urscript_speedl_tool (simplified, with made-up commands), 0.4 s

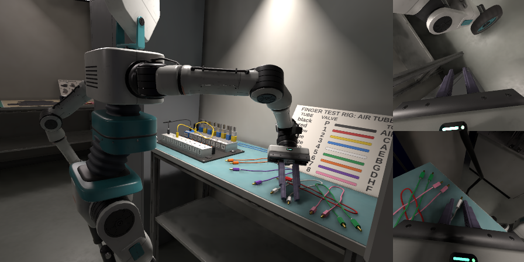R 311 340 666, -11 73 -67, -99 0 16, 28. L -468 694 1182, 51 85 13, -84 52 -16, 30. Base. Camera 1207, 1 21 98, 100 -5 0

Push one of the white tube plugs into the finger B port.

right: speedl(in_tool([-0.001, 0.000, -0.001, 0.00, 0.00, 0.00]), a=5)
right: rq_move(255)
left: speedl(in_tool([0.000, 0.000, 0.000, 0.00, 0.00, 0.00]), a=5)
left: rq_move(196)
set_base([0.000, 0.000, 0.000])
